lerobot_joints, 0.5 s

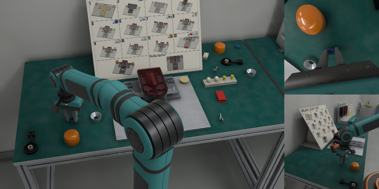R joints -25 -7 121 0 66 47, 510 209 29, 0 0 -100, 37 93 0, 22. Base. Camera -460 141 1035, 71 -17 -68, -23 -97 1
{"j1.pos": -25.0, "j2.pos": -6.9, "j3.pos": 120.9, "j4.pos": -0.1, "j5.pos": 65.9, "j6.pos": 47.0, "grip.pos": 20, "forward.pos": 0.0, "left.pos": 0.0, "turn_left.pos": 0.0}

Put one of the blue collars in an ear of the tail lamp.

{"j1.pos": -13.6, "j2.pos": -9.6, "j3.pos": 116.2, "j4.pos": 0.1, "j5.pos": 73.4, "j6.pos": 29.1, "grip.pos": 17, "forward.pos": 0.0, "left.pos": 0.0, "turn_left.pos": 0.0}
